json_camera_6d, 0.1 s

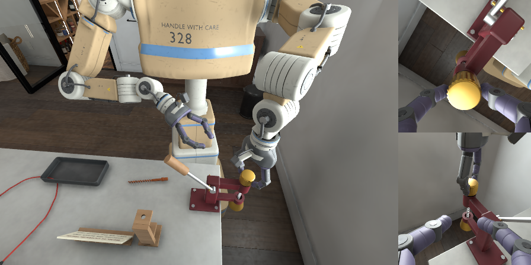R 19 23 547, 74 68 -4, -55 57 -61, 32, tips 0 -25 146, 0 24 146. L 140 126 512, -4 72 70, -57 -59 57, 35, tips 0 26 146, 0 -26 147. Base. Camera 619, 4 -71 -70
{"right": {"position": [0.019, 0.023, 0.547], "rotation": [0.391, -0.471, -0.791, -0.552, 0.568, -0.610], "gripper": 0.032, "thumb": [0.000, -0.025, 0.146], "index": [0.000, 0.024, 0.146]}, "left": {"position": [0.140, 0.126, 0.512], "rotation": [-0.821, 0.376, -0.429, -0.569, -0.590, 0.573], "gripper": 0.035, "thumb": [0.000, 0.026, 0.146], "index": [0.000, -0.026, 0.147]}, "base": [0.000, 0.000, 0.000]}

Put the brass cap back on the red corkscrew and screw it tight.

{"right": {"position": [0.019, 0.023, 0.547], "rotation": [0.390, -0.471, -0.791, -0.552, 0.568, -0.610], "gripper": 0.032, "thumb": [0.000, -0.025, 0.146], "index": [0.000, 0.024, 0.146]}, "left": {"position": [0.141, 0.127, 0.512], "rotation": [-0.811, 0.387, -0.439, -0.584, -0.584, 0.564], "gripper": 0.020, "thumb": [0.000, 0.020, 0.144], "index": [0.000, -0.015, 0.143]}, "base": [0.000, 0.000, 0.000]}
